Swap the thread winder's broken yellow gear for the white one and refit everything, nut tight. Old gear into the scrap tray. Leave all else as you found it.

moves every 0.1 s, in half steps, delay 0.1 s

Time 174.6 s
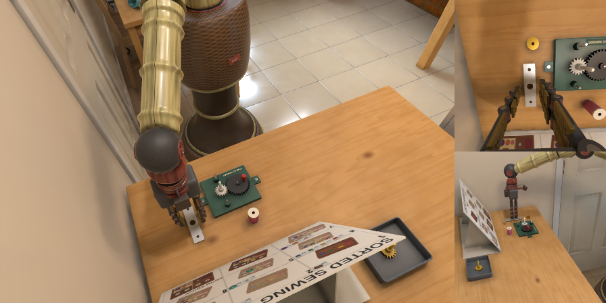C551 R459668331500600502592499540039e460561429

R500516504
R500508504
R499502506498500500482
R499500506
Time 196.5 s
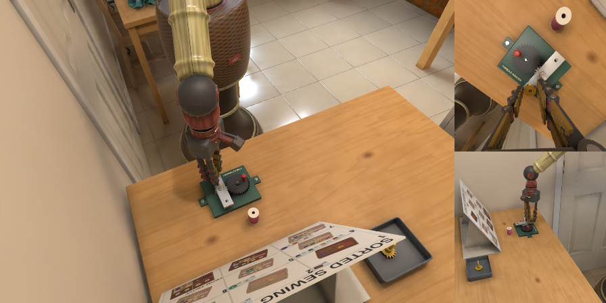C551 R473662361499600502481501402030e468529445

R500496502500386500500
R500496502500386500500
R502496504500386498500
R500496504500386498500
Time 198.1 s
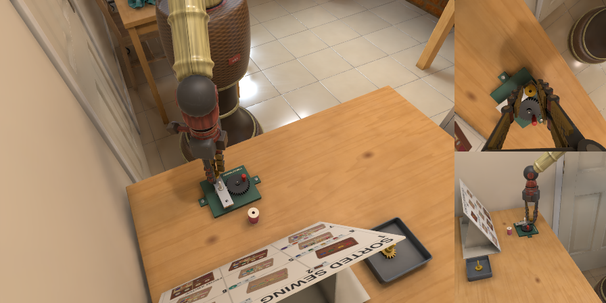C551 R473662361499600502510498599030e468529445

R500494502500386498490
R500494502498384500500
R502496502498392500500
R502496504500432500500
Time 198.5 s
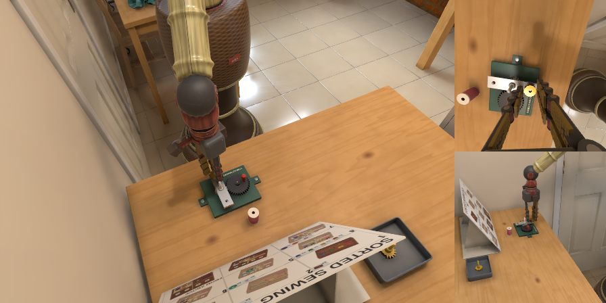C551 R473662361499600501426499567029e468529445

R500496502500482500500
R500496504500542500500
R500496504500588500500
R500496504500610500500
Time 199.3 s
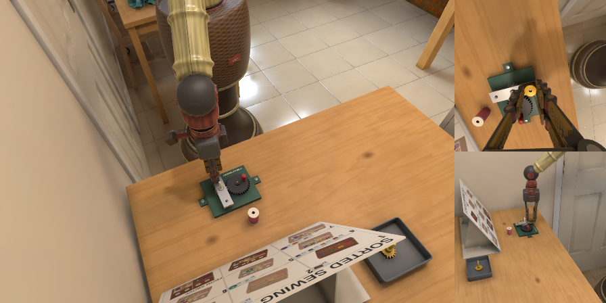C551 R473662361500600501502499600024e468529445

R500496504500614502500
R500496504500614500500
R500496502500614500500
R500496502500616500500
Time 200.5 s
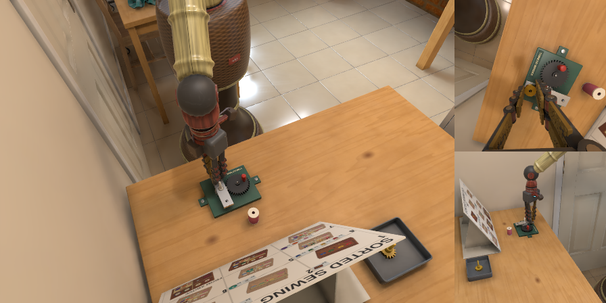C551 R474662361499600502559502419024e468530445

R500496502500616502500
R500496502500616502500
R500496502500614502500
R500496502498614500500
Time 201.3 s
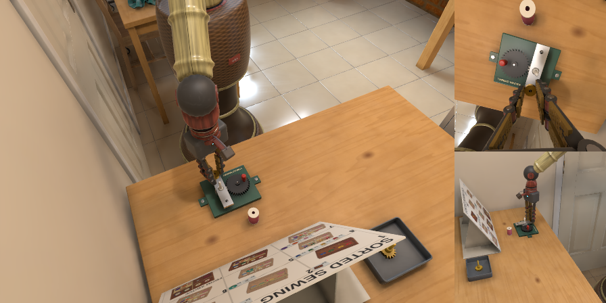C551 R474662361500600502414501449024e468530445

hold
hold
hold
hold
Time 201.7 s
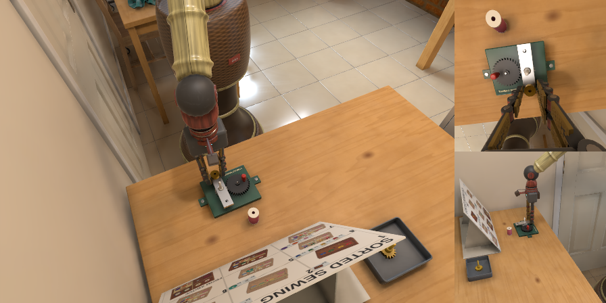C551 R473662361500600501405500468030e468529445

hold
R500496504500454500500
R500496504500408500500
R500496504500388500500
R500496502500386500500
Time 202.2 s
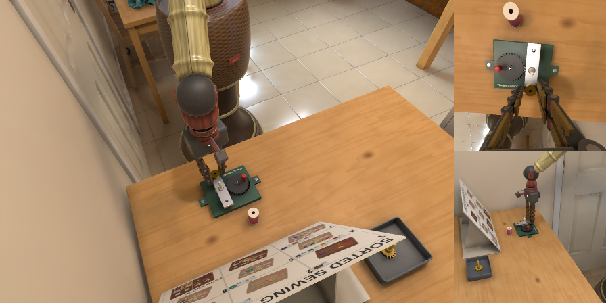C551 R473662361500600501427501432030e468529445

R500496502500384500500
R500496504500386500500
R502496504500386500500
R502496502500386500500
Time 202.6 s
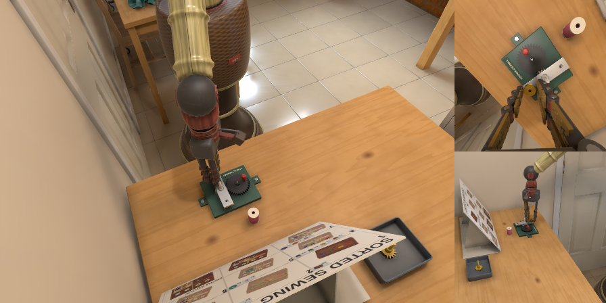C551 R473662361499600501501501400030e468529445

R500496502500386500500
R500496504500386500500
R500496504500386498500
R500496502500386498500
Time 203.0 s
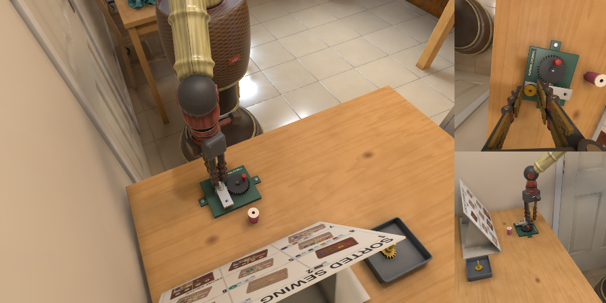C551 R474662361499600501575501434030e468529445

R500496502500384500500
R500496502500384500500
R502496504500386500500
R500496504500386500500
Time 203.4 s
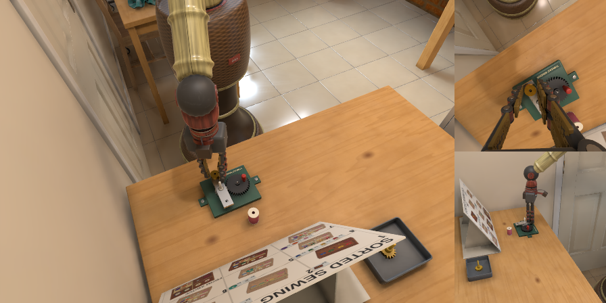C551 R473662361500600501600500501030e468530445

R500496504500386500500
R500496502500386500500
R500496502500386500500
R502496502500386500500
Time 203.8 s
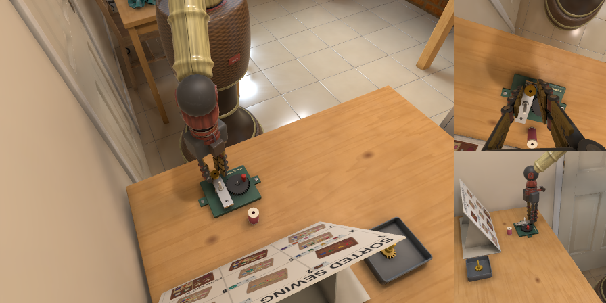C551 R473662361499600502558499581030e468530445

R502496502500386500500
R500496504500386500500
R500496504500386498500
R500496504500386498490
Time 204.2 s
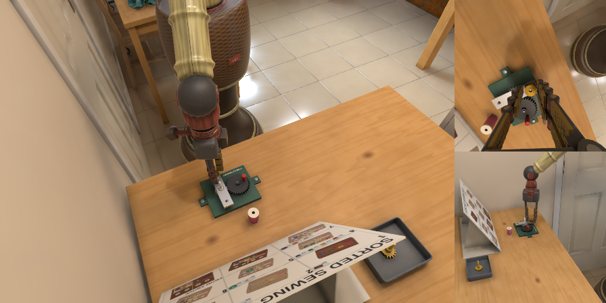C551 R473662361499600502479498598030e468530445

R500496502500386500500
R500496502500392500500
R502496504500430500500
R500496504498482500500
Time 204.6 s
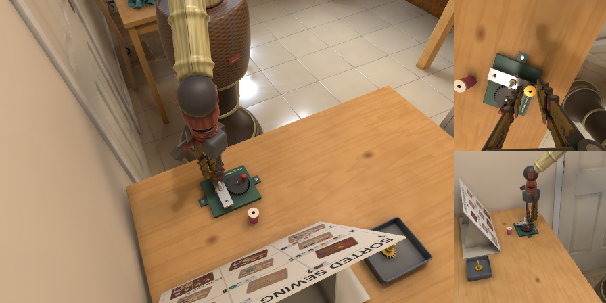C551 R473662361499600502416498555028e468530445

R500496504498542500500
R500496504500588500500
R500496504500612500500
R500496504500616500500
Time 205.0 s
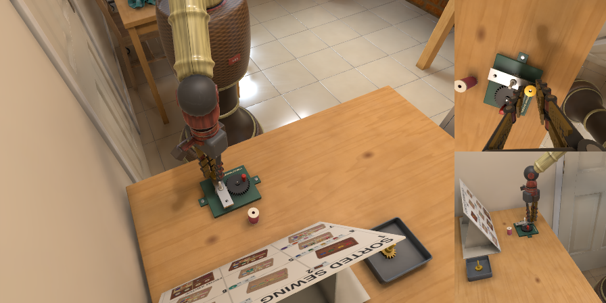C551 R474662361499600501442499582024e468529445

R500496504500614500500
R500496504500614500500
R500496504500616500500
R500496504500616500500
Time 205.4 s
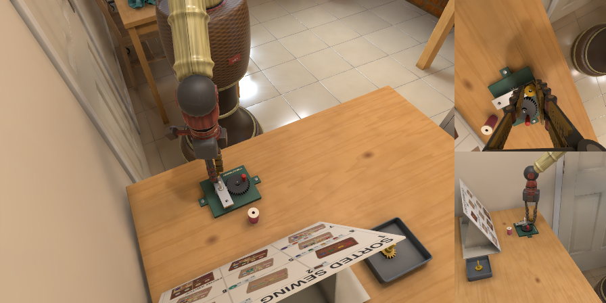C551 R473662361500600501522499598024e468530445

R500496504500614500500
R500496504500614500500
R500496504500614502500
R500496504500614502500
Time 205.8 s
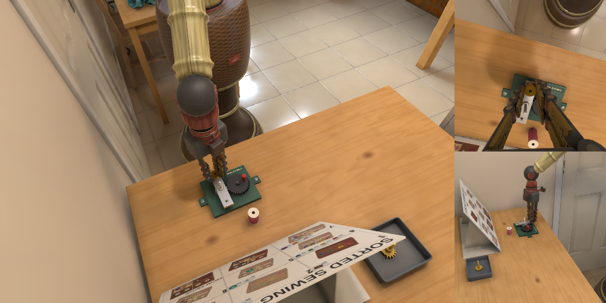C551 R473662361500600501587500549024e468530445

R500496502500614500500
R500496502500614500500
R500496502500614500500
R500496502500616502500
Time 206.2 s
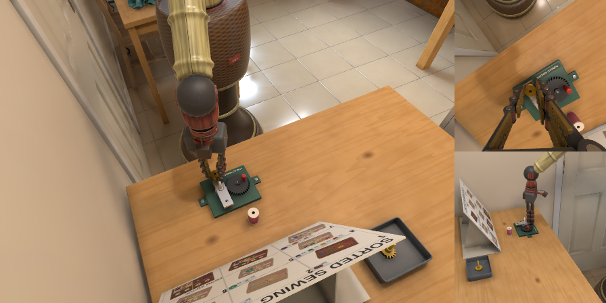C551 R473663361500600502595501469024e468530445

R500496502500616502500
R500496502500614502500
R500496502498614502500
R500496502498614502500
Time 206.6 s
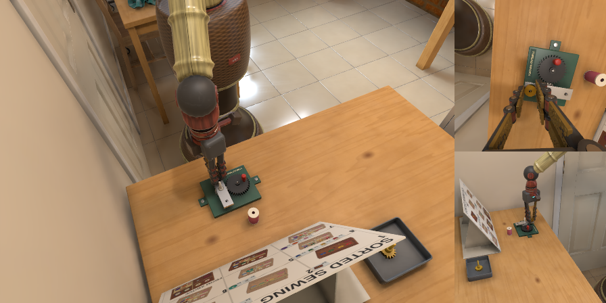C551 R474663361500600502541502409024e468530445

R500496502500614500500
R500496502500614500500
R500496502500614502500
R500496504500616502510
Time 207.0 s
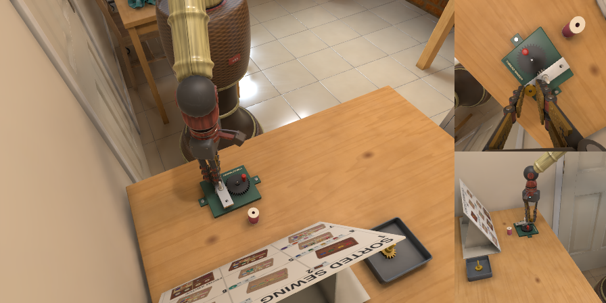C551 R474663361500600502460502408024e468530445

R500496504498616502506
R498496504498606502500
R500496504500568500500
R500496502500526500500
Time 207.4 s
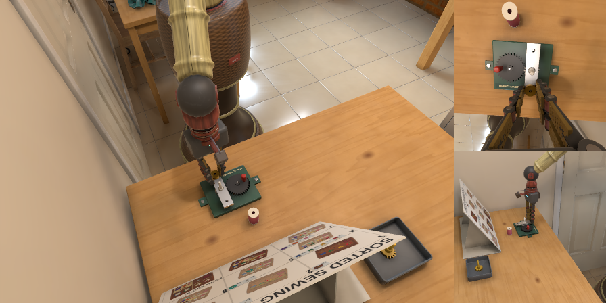C551 R473663361499600501407500463028e468530445

hold
hold
hold
hold
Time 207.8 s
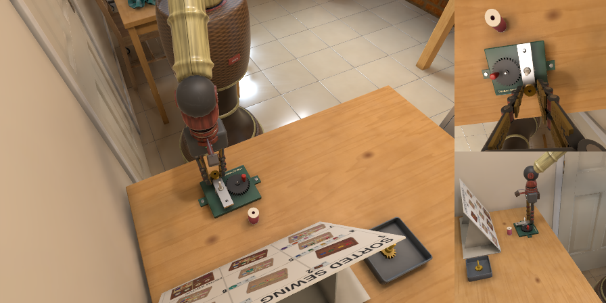C551 R473663361500600502405500468030e468530445

R500496504500456500500
R500496504500414500500
R502496504500394500500
R502496502500392500500
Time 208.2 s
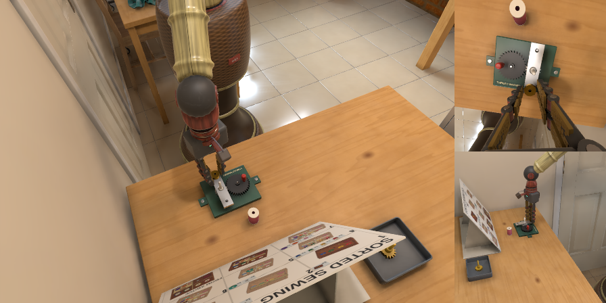C551 R473663361499600502425501434030e468530445

R500496502500392500500
R500496502500394498500
R500496504500394498500
R500494504500392500500
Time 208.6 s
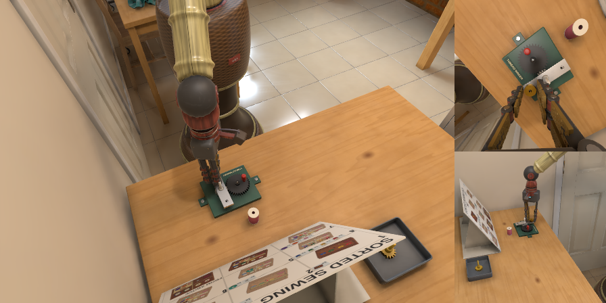C551 R473663361500600502504502400030e468530445

R500494504500392500500
R502496502500392500500
R500496502500392500500
R500496502500394500500
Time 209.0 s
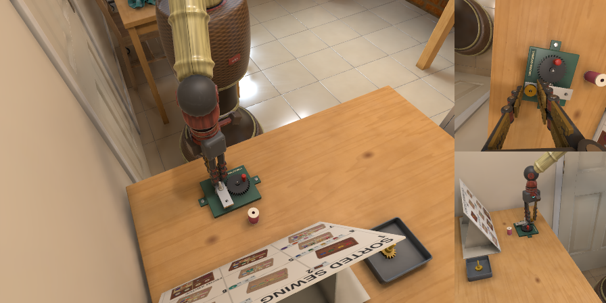C551 R474663361499600501573502432030e468530445

R500496502500394498500
R500496504500392498500
R500496504500392500500
R500496502500392500500
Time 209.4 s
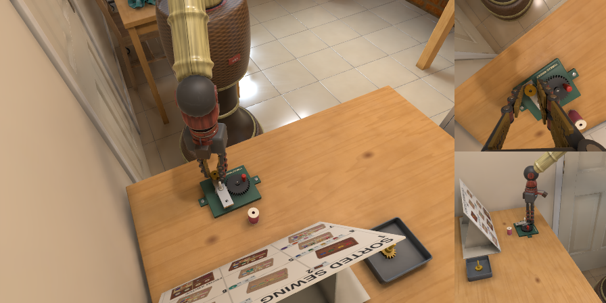C551 R473663361500600502600500504030e468530445

R502496502500392500500
R500496502500394500500
R500496504500394500500
R500496504500392500500
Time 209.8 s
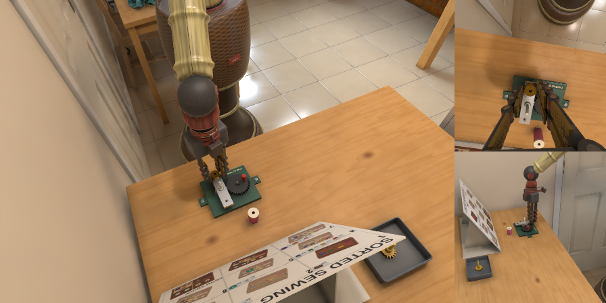C551 R473663361499600502575499566030e468530445

R500496504500392500500
R502496502500392500500
R502496502500394498500
R500496502500398498484
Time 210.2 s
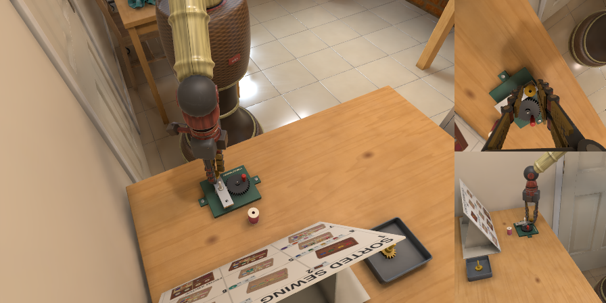C551 R474663361499600502506498600030e468530445

R500496502500424500500
R500496502500456500500
R502496504500480500500
hold
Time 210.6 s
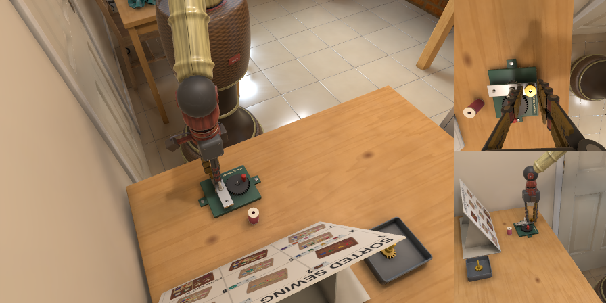C551 R473663361499600502459498591026e468530445

hold
hold
hold
hold
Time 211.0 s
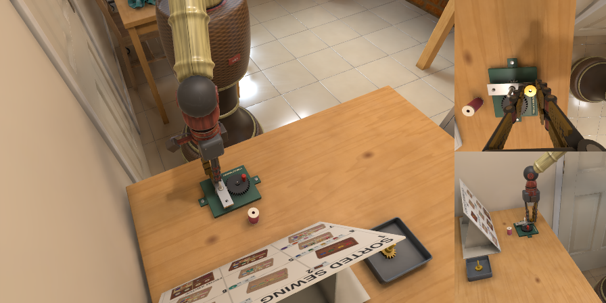C551 R474663361499600502459498591024e468530445

R500496504498546500500
R500496504498592500500
R500496504500612500500
R500496504500614500500
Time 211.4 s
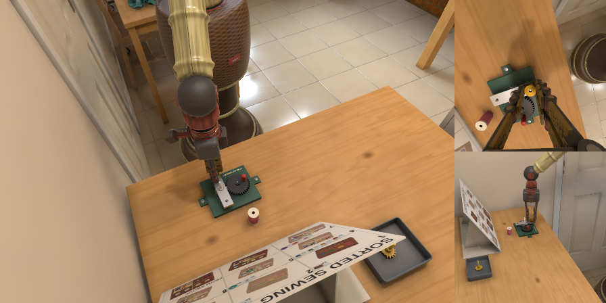C551 R474663361499600501500499600023e468530445

R500496504500616500500
R500496504500616500500
R500496504500614502500
R500496504500614502500
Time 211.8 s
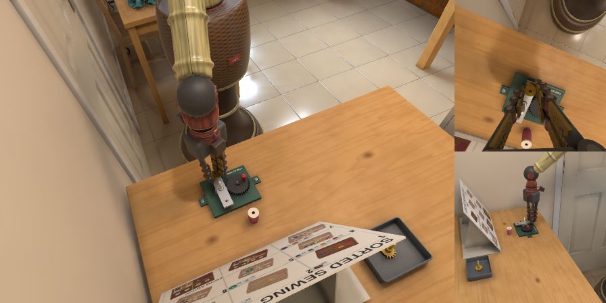C551 R473663361500600501581499559023e468530445

R500496502500614500500
R500496502500614500500
R500496502500614502500
R502496502500614502500
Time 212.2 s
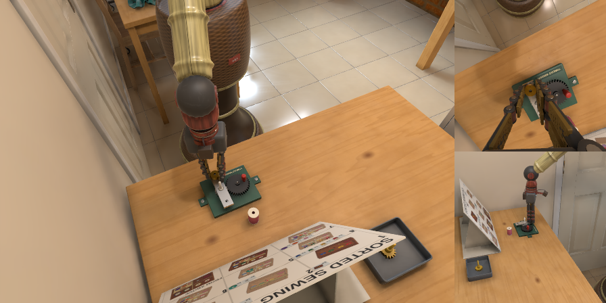C551 R473663361500600502600500491023e468530445

R502496502500614502500
R500496502500614502500
R500496502500614502500
R500496502500614502500
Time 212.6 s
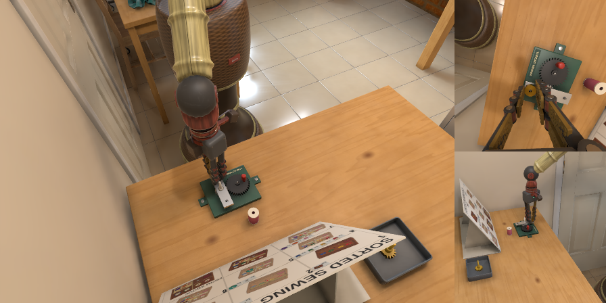C551 R473663361500600501552501414023e468530445

R500496502500614502500
R500496502500610502500
R500496502500590500500
R500496502500570500500
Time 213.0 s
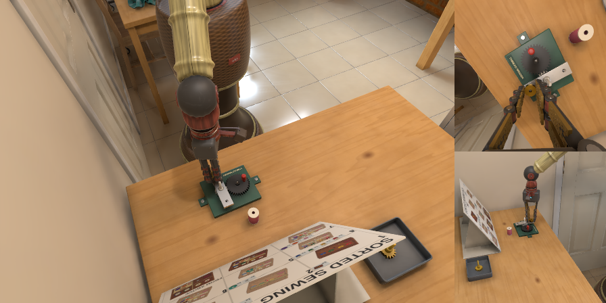C551 R474663361499600502479502402023e468530445

R500496502500552500500
R500496502500540502500
R498496502500532502500
R498496502498524500500
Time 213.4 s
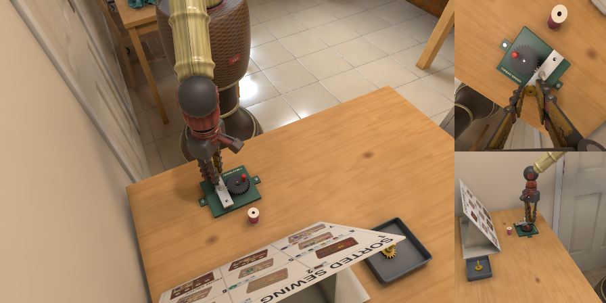C551 R474663361499600502451501413024e468530445

R500496502498514500500
hold
hold
R500496502500500500510
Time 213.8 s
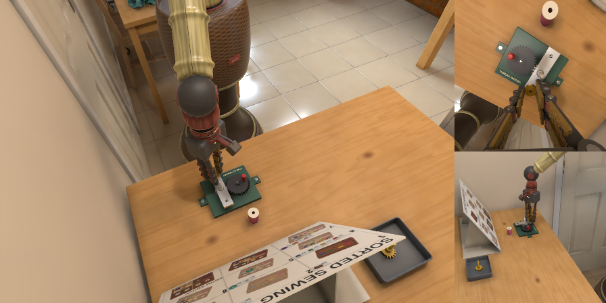C551 R474663361499600502446501416023e468530445

R500496502500500500507
hold
hold
hold
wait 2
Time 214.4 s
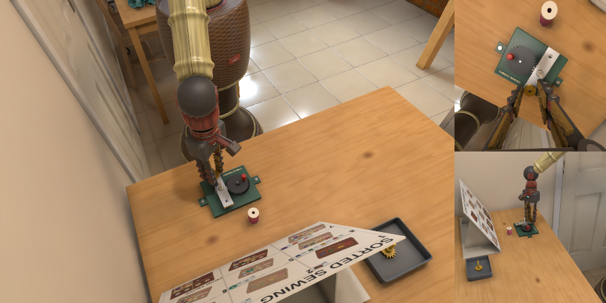C551 R473663361499600502446501416031e468530445

hold
hold
R500468502498500498500
R500438502495502495505
R502408498485506488500
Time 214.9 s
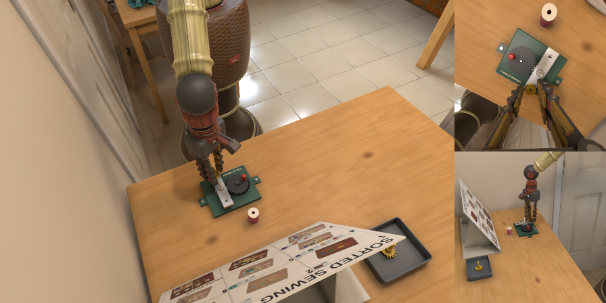C551 R474657361501600500445500416031e467526448

R509400495480510480510
R523414475477512475500
R542444453477512473511
R560482435477512471500
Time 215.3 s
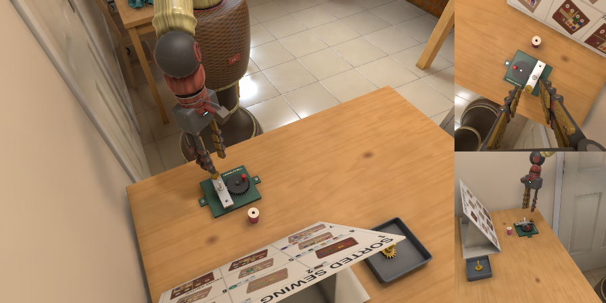C551 R478641356516597483438497421044e464515455

R565506425477512471500
R560534437479510471500
R548550451479510473500
R532558470481508476500
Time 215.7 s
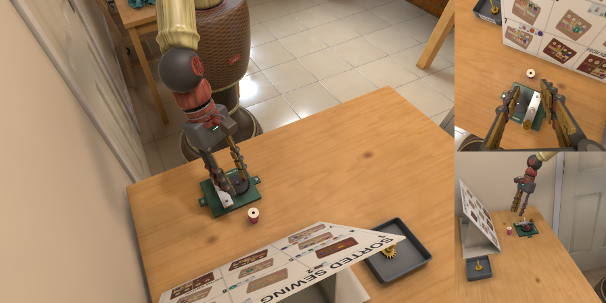C551 R490645343531590469433498426044e465521452

R520552480484508480500
R512540487488506486500
R509528495491504491500
R504514500
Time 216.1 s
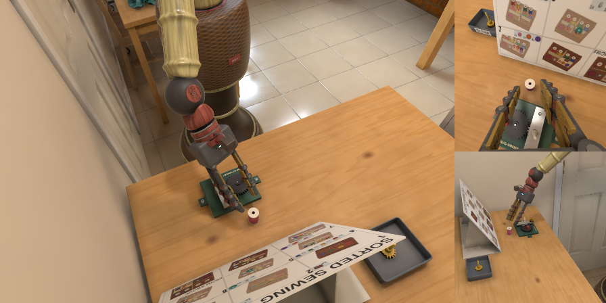C551 R494655338540582459429499430044e464531449

R502502502498500498500
hold
hold
R506516497500500500497
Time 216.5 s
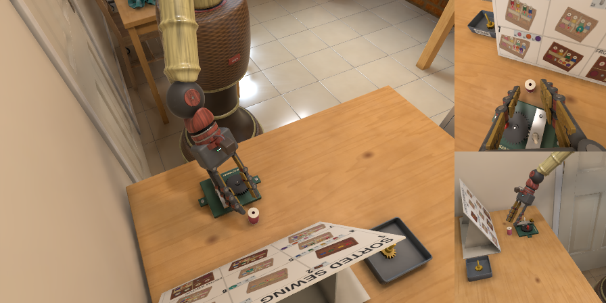C551 R494657338541581458429500430044e464533448

R513532491
R518542488
R516534488
R513526491
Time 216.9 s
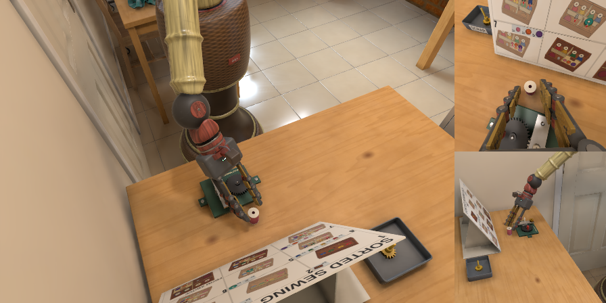C551 R497665335541581459429500430041e465540445

R509516495
R506508499
R504504500500500500481
R502500500
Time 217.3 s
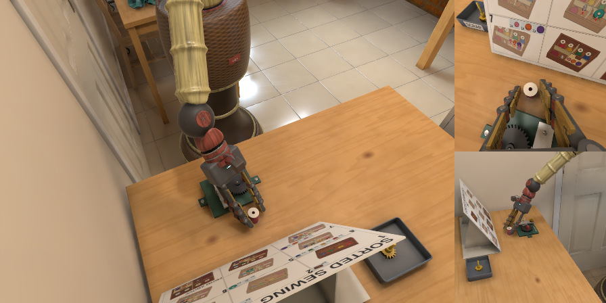C551 R498668334541581459429500430038e466543443

hold
hold
hold
R502472504
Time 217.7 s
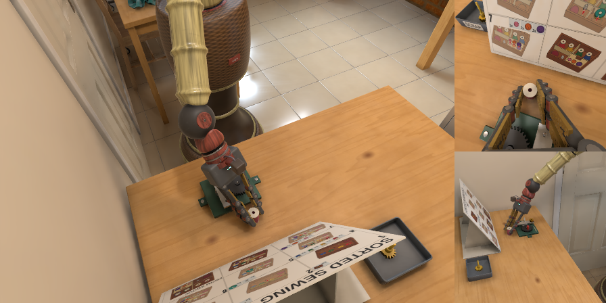C551 R498669333541581459429500430026e466544443

R500442504500502500500
R495410505500504500500
R488404517500506500500
R464418534500506500500
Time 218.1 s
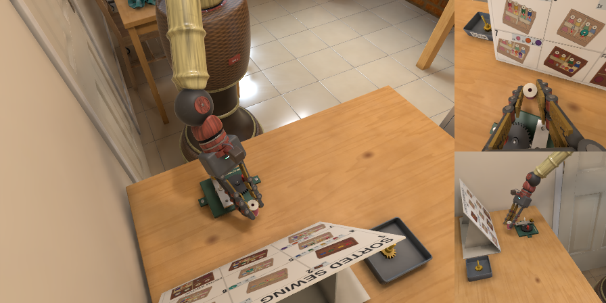C551 R497654334540581457427500432026e466532448

R441442553502506500500
R428472564502504498500
R426492566502504498500
R437508557502504500500
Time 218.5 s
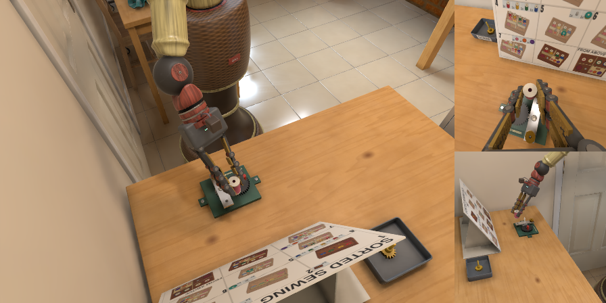C551 R484646346539581456424501435026e459521457

R453512543502504500500
R473516527
R486516514502502500500
R493510507
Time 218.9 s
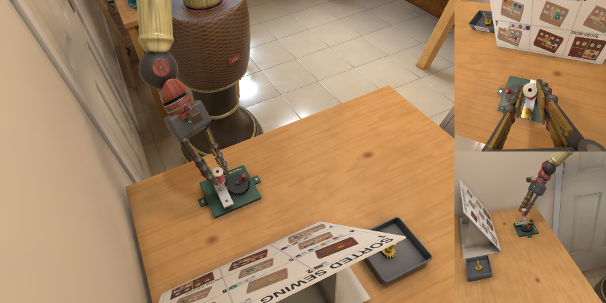C551 R477650352538581456423502436026e456520459

hold
hold
hold
R502496504500500502500
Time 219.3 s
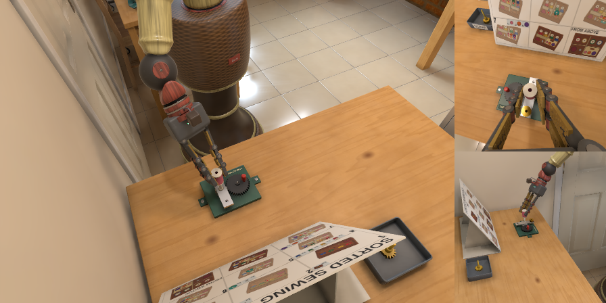C551 R477650352538582456423502437026e456521459

R503496504496500503500
R505498505493500505500
hold
R502496504498500502500
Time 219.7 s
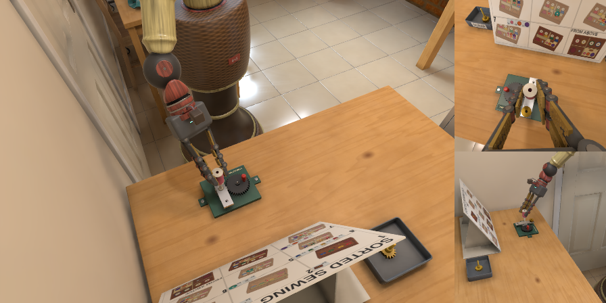C551 R477650353535581454423498437026e457520460

R500500502
R502506502
R502508504
R500506504
